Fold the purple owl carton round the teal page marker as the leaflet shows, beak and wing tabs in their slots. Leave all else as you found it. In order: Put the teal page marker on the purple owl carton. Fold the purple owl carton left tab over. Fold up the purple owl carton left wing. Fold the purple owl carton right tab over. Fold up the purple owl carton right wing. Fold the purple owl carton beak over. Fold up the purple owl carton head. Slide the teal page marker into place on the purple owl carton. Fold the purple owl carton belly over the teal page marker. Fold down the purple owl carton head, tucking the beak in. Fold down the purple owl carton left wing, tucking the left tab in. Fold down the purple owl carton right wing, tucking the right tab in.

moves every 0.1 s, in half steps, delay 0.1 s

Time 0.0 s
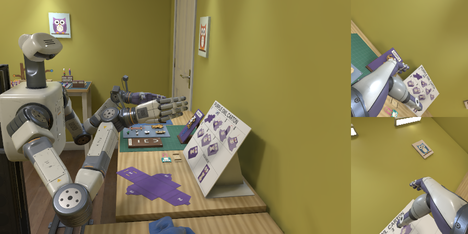C516 R500565508585495553547463420096t515488623i521606624m504606625r487607622l472604602e432622436 L475588625556491418418487445096t515512623i521394624m504394625r487393622l472396602e370650655

hold
R500496500 L500496500
R500486500e500488500 L500488500e500488500
R500474500e500474500 L500474500e500474500
R500462500e500462500 L500462500e500462500
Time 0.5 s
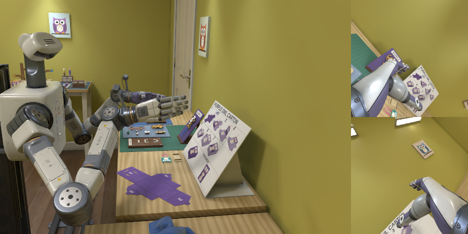C516 R500563508585495553547462420096t515488623i521606624m504606625r487607622l472604602e432622436 L475586625556491418418487445096t515512623i521394624m504394625r487393622l472396602e370649655

R498454500e502456502 L500452500e504456501
R500444500e505452503 L500444500e507450505
R500450500e502454502 L500450500e502454502
R500456500e500456500 L500458500e498456500
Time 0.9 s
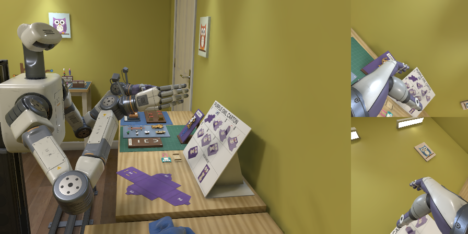C516 R500553508585495553547462420096t515488623i521606624m504606625r487607622l472604602e432613436 L475576625556491418418487445096t515512623i521394624m504394625r487393622l472396602e371640656

R500460500e498456498 L500460500e498458498
R500456500e500456498 L500456500e500456500
R500456500e500456500 L500456500e500456500
R500456500e500458500 L500456500e500456500
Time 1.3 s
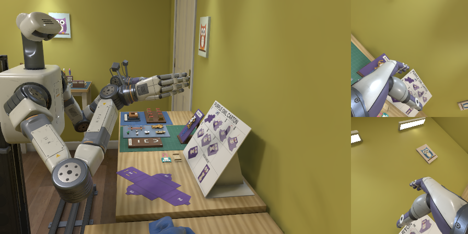C516 R500544508585495553547462420096t515488623i521606624m504606625r487607622l472604602e432604436 L475567625556491418418487445096t515512623i521394624m504394625r487393622l472396602e371631656

R500456500e500456500 L500456500e500456500
R500458500e500456500 L500458500e500458498
R500458500e500458500 L500458500e500458500
R500458500e500458500 L500458500e500458500
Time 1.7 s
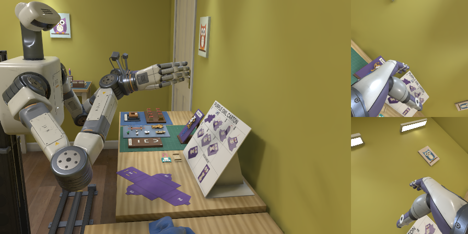C516 R500535508585495553547463420096t515488623i521606624m504606625r487607622l472604602e432595436 L475558625556491418418487445096t515512623i521394624m504394625r487393622l472396602e371622656

R500458500e500458500 L500458500e500458500
R500458500e500458500 L500458500e500458500
R500464500e496460499 L500462500e495460497
R500474500e491466495 L500474500e491466493
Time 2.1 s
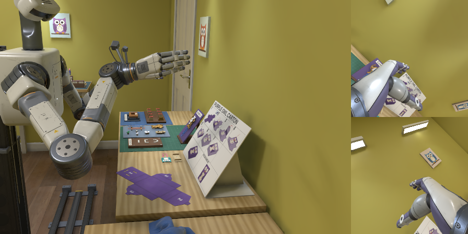C516 R500526508585495553547462420096t515488623i521606624m504606625r487607622l472604602e433586436 L475549625556491418418487445096t515512623i521394624m504394625r487393622l472396602e371614656

Re493480497 L500488500
hold
hold
hold
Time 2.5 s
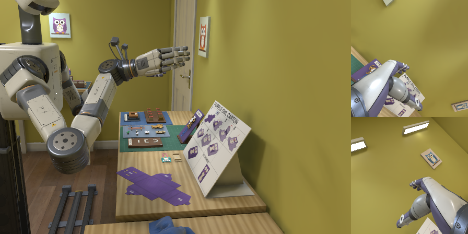C516 R500524508585495553547463420096t515488623i521606624m504606625r487607622l472604602e431582436 L475547625556491418418487445096t515512623i521394624m504394625r487393622l472396602e370609655

hold
hold
B500497500
B500487500
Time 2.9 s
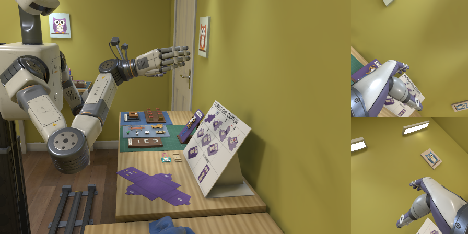C516 R500524508585495553547462420096t515488623i521606624m504606625r487607622l472604602e431582436 L475547625556491418418487445096t515512623i521394624m504394625r487393622l472396602e370609655

B500472500
B500457499
B500448499
B500445499
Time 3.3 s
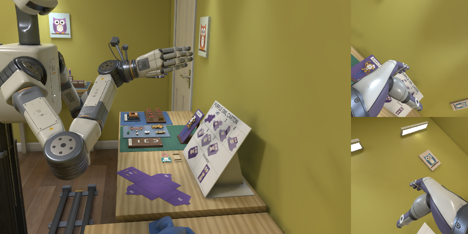C516 R502524495585495552547462420096t515488623i521606624m504606625r487607622l472604602e433582426 L477547612556491418417487445096t515512623i521394624m504394625r487393622l472396602e372609644

B500449499
B500459499
B500473500
hold
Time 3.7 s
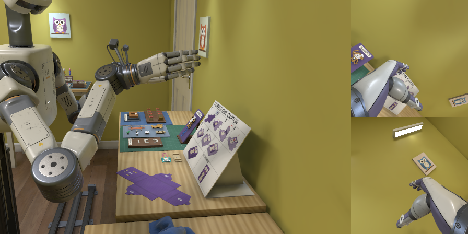C516 R506524473585495552547463420096t515488623i521606624m504606625r487607622l472604602e436581404 L481547590556491418417487445096t515512623i521394624m504394625r487393622l472396602e376609623

hold
hold
hold
hold
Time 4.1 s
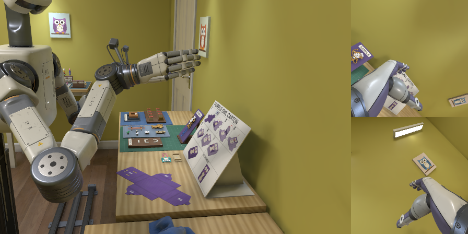C516 R506524474585495552547462420096t515488623i521606624m504606625r487607622l472604602e437582401 L481547591556491418417487445096t515512623i521394624m504394625r487393622l472396602e376609620

hold
hold
hold
hold
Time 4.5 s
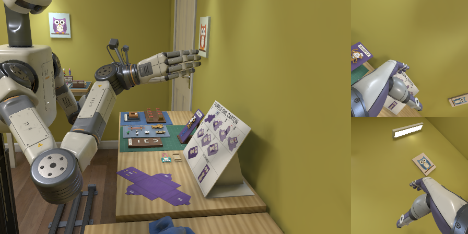C516 R506524473585495552547463420096t515488623i521606624m504606625r487607622l472604602e437582401 L481547590556491418417487445096t515512623i521394624m504394625r487393622l472396602e376609620

hold
hold
Lt505497501i500497499m500499500
Lt534476501i501487494m500492499r500497499
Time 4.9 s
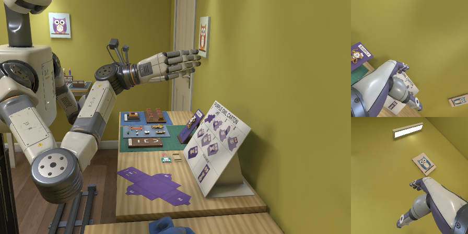C516 R506524473585495552547463420096t515488623i521606624m504606625r487607622l472604602e437582401 L481547590556491418417487445096t515512623i521394624m504394625r487393622l472396602e376609620

Lt557446489i503478488m500478495r499488496l498496497
Lt554420469i505468477m500465486r497475488l494493495
Lt516411453i505474479m500468484r496472484l491487489
Lt486432461i503484485m500479486r497480486l490484486
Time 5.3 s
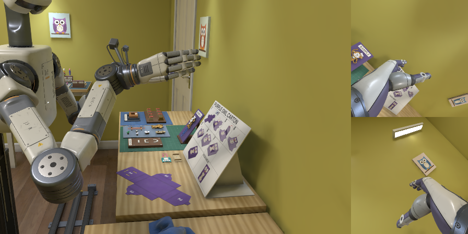C516 R506524473585495552547462420096t515488623i521606624m504606625r487607622l472604602e437582401 L481547590556491418417487445077t572465614i524374613m504372620r486381617l470394601e376609620

Li501495494m501490491r498490491l493489489
Lt489489494i499502502m500497496r499496496
Lt495505506i493522517m500519512r500507506l499499499
Lt494520512i490554526m499567517r502545519l502520511
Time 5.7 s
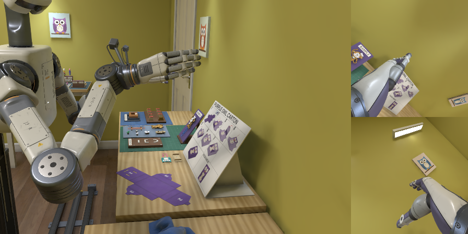C516 R506524473585495552547462420096t515488623i521606624m504606625r487607622l472604602e437582401 L481547590556491418417487445027t560399576i526363604m504351606r483360603l461382591e376609620

Lt483534512i493577519m501598486r505588500l510560508
Lt472544502i498567506m502581459r506587462l516576480
Lt471538494i500539497m502540456r505553445l512555460
Lt480526495i500513497m501509478l509521461
